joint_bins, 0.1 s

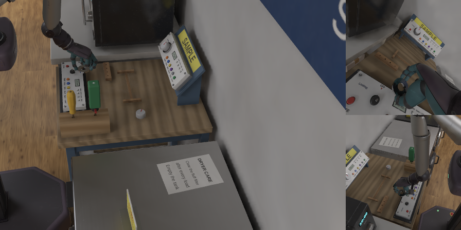R joints -15 56 11 130 31 -46 -8, 407 124 96, 0 0 -100, 100 -6 0, 49, tips 15 14 124, 23 78 125, 6 77 125, -10 41 60, -22 40 55. Torso joints 885. Base. Camera 297 -1507 1209, 24 72 -65, 96 -27 5

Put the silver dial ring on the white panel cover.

121 132 132 129 135 122 130 91 128 128 128 128 128 128 128 128 128 128 128 128 128 128 128 128 128 128 128
